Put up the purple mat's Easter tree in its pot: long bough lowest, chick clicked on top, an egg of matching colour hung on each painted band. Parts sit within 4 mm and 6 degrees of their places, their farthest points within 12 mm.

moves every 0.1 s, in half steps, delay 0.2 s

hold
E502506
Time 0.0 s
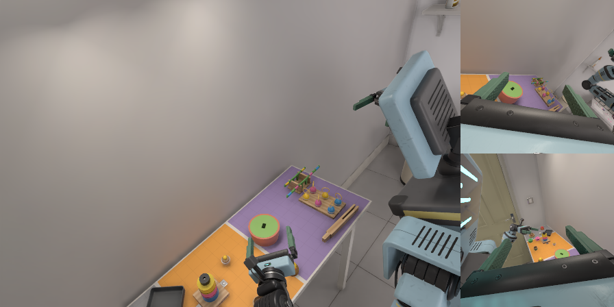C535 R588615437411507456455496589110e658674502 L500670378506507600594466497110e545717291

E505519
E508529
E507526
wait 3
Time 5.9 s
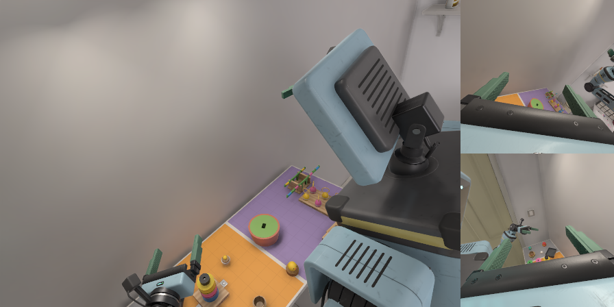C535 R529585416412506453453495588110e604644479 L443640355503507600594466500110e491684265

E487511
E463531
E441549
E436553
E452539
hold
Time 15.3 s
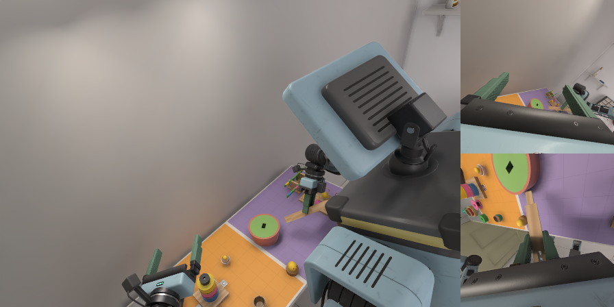C535 R536701423473585455560552561023e620691461 L443640355503507600594466500110e491684265

R459482501483526479500e458482503
R459486504483526479500e464474510
R458486505483526479500e465478506
R458488505482526481500
R457488507482526481500
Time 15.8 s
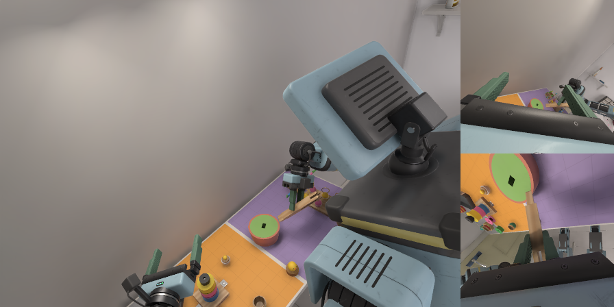C535 R525696424478581446583545533023e605686461 L443640355503507600594466500110e491684265

R457490507480526480500
R455492509482526481500
R455492509483526479500
R455492509482526478500
R455494509480526480500
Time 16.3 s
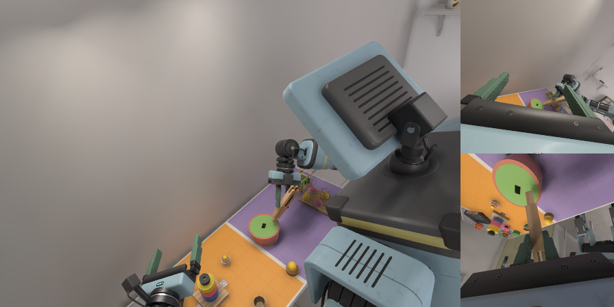C535 R514694425478576439594533507023e597684459 L443640355503507600594466500110e491684265

R455496509482526481500
R454496510482526481500
R455500509482526481500
R463506509483522482500
R469508507487518485500
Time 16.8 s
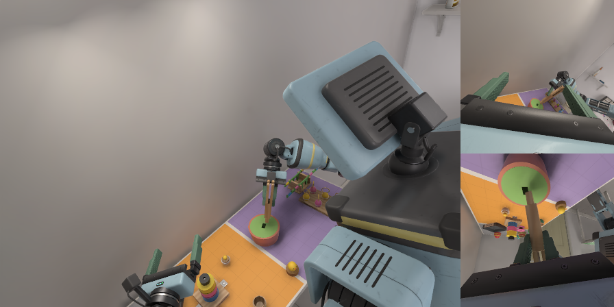C535 R502692428477568431597513480023e588680456 L443640355503507600594466500110e491684265

R482510504490514490500
R492510501494510495500
R497508500
hold
hold
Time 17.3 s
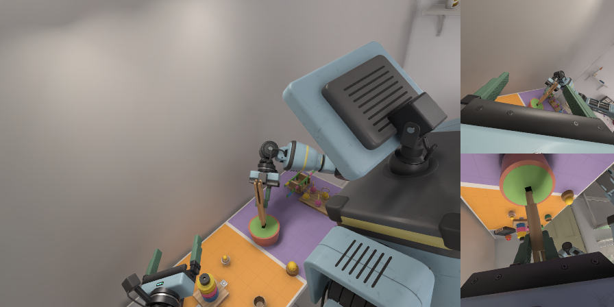C535 R496695429474564427594500466023e583680453 L443640355503507600594466500110e491684265

hold
R501508498500498500500
R501518498
R501524498
R500526500
R500530500
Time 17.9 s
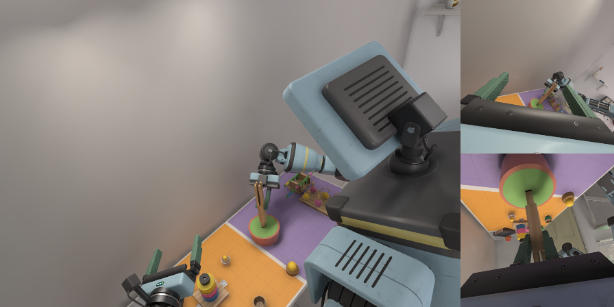C535 R496698429474564427594500467023e584681453 L443640355503507600594466500110e491684265

R500540500
R500546500
R500548500
R500540500
R500532500
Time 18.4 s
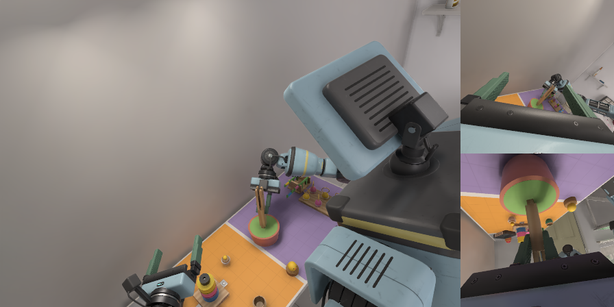C535 R496704429474563426594501467023e584682452 L443640354503507600594466500110e491684265

hold
hold
hold
R500512500
R501504498502500497518
R501502498
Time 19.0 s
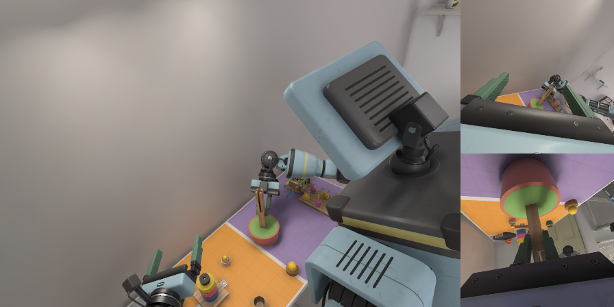C535 R496706429474563426594500467023e584683451 L443640354503507600594466500110e491684265

hold
R500496500502500501500
R500496503
R503490515
R511480529500502500483
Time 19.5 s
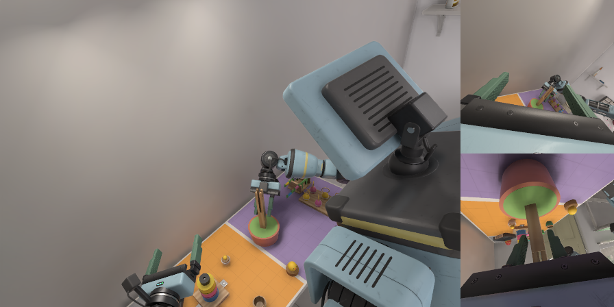C535 R496706429475563427594500467041e584683451 L443640355503507600594466500110e491684265

R525474550504510501500e526500522
R539478568508518499500
R553490579511524499500
R563500585511528499500
R568508585511526499500
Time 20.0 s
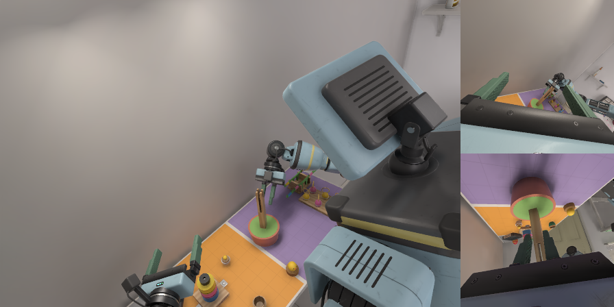C535 R502701441468567433591502458024e590682456 L443640355503507600594466500110e491683265

R569512584511524499500
R568516583510522497500
R569518581508520496500e569504515
R569520584508518496500e563500513
R568524583508516496500e559496513
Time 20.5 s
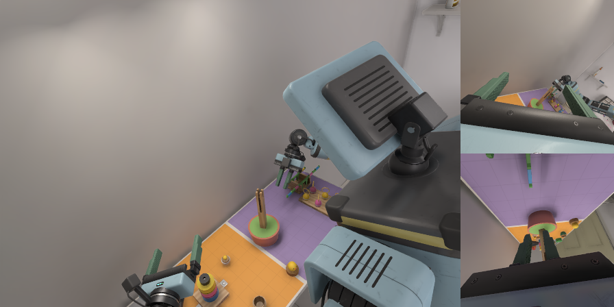C535 R520703464455573449579506439024e613684465 L443640355503507600594466500110e491684265

R566526581508514493500
R567528580506512492500
R574524578505508494500
R578520573503506492500
R581516568502506491500
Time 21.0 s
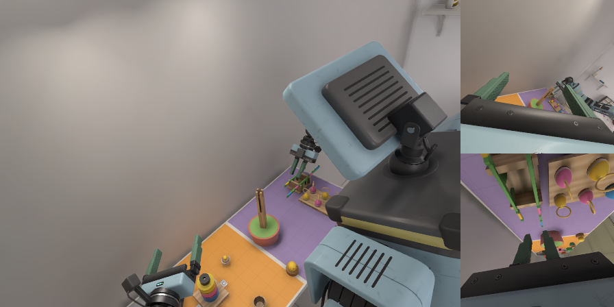C535 R541710488453579460570506429024e631682468 L443640355503507600594466500110e491684265

R582516564502504491500
R572520554501500493500
R557526541499498494500
R533528523499500494500
R511526506501500496500
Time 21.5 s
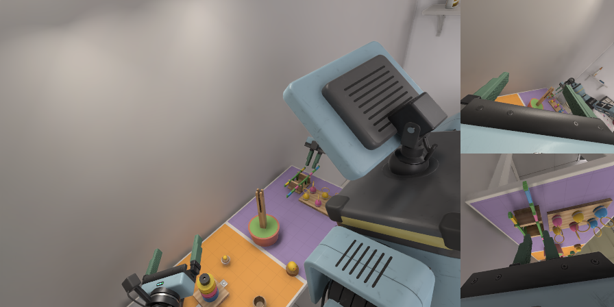C535 R560715502457582462569502427024e639678471 L443640355503507600594466500110e491684265

R498518499
R498506499
hold
hold
R494514495
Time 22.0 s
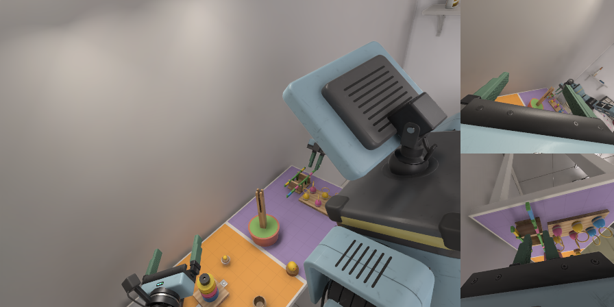C535 R562719504459583462569501428024e639678471 L443640355503507600594466500110e491684265

R487530490
R484536485
R484530488
R489524489
R493518492
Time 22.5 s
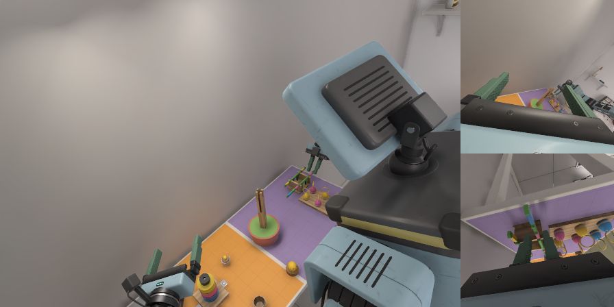C535 R560725502459583462569501428024e638680469 L443640355503507600594466500110e491684265

hold
R498502499
R500500500500500500477
hold
R500500500
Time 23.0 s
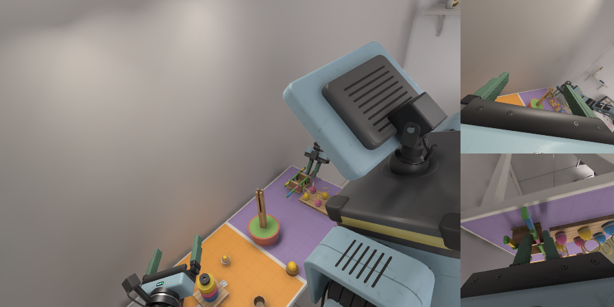C535 R558728500459583462569501428024e637682468 L443640355503507600594466500110e491684265

hold
R500498500
R500486500
R500470500e499498502
R497452498e501492506
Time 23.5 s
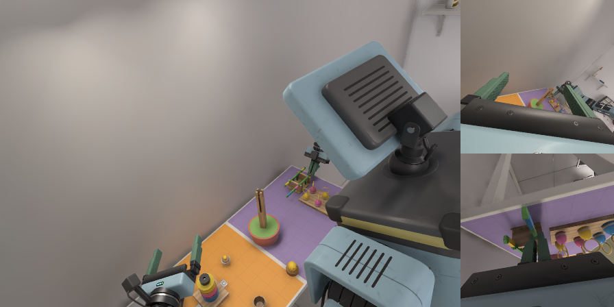C535 R558728500459583462569501428005e637682468 L443640355503507600594466500110e491684265

R491440493e500486510
R483438489499500502500
R475444486
R477458484
R483474489
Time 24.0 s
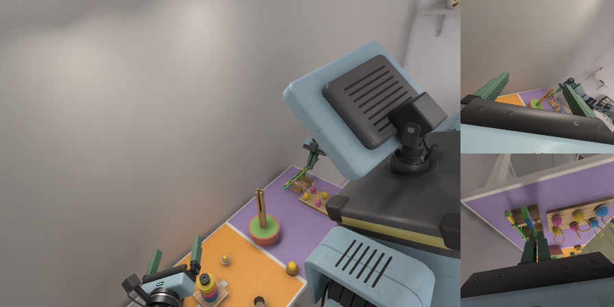C535 R556714499459583462569501427005e637679470 L443640355503507600594466500110e491684265

R492488494
hold
hold
hold
R491486495
R479470488500498503500
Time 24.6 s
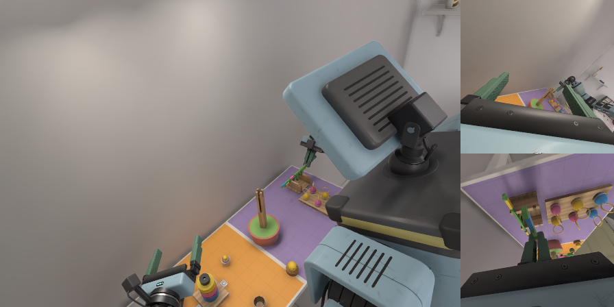C535 R553709497459583462569501428005e635678471 L443640355503507600594466500110e491684265

R463452476
R452438468500498500500
R444428462500496500500
R441424459499494502500
R437426454499494502500
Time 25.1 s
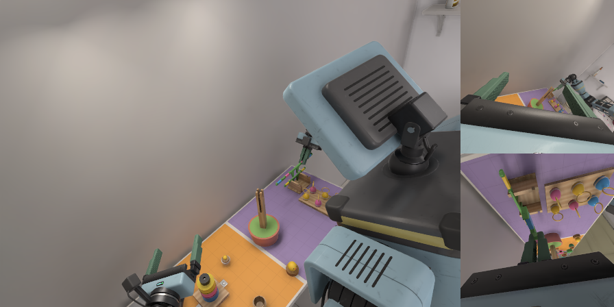C535 R546699492458582462570502428005e630676473 L443640355503507600594466500110e491684265

R434428451499492502500
R435434447499490502500e440464509
R436440443500490500500e439462506
R435448437500488500500
R434452429500486500500e434466494
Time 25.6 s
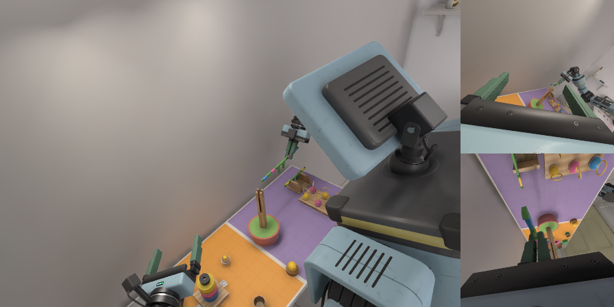C535 R529680480460582458575502433005e614668475 L443640355503507600594466500110e491684265

R438458424500484500500e439460493
R444458422500482500500
R450458418500478500500
R452462418500478500500e438458482
R458472424500478497500e445458483
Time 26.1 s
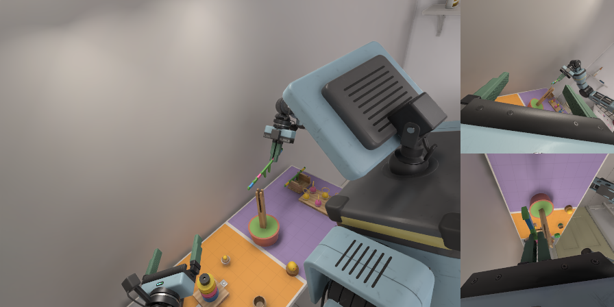C535 R512667460467582454583502444005e597659473 L443640355503507600594466500110e491683265

R465486437500480497500
R477504457498486499500
R489512479500490500500
R498512493
hold
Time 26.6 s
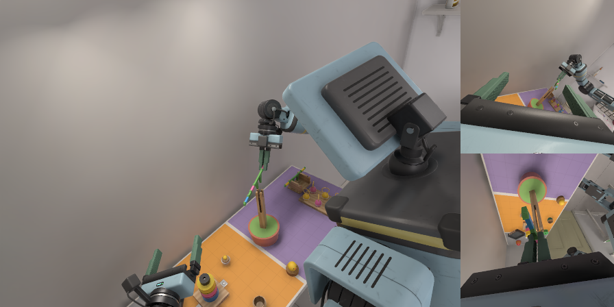C535 R502661442478583448592500461005e583651468 L443640354503507600594466500110e491684265

hold
hold
R500512500
R501524498
R501532498
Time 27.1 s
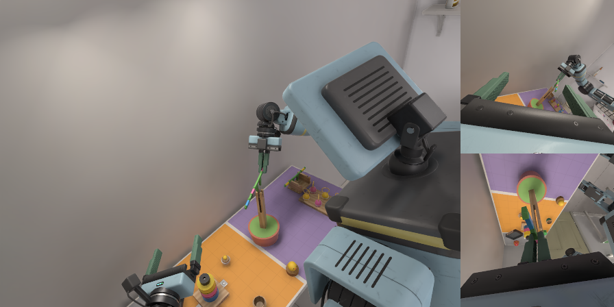C535 R501663441479583448593500463005e582652467 L443640355503507600594466500110e491684265

R500534500
R500538500
R500542500
R500546500
R498552499
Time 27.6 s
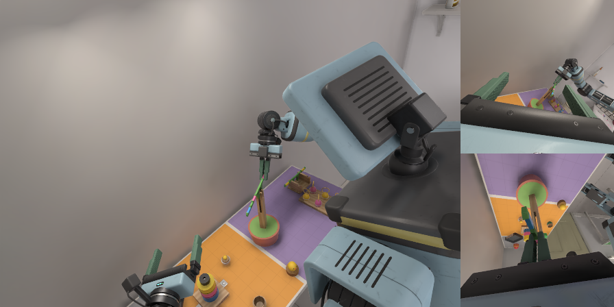C535 R502672441479583448593500463005e584656467 L443640355503507600594466500110e491684265

R498564499
R499570502
R500568500
R500558500
R500548500
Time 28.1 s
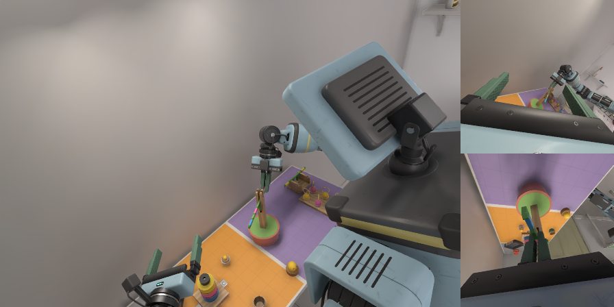C535 R501688441479583448593500463005e587664466 L443640355503507600594466500110e491684265

R500538500
R500528500
R500518500500500500518
R500508500
hold
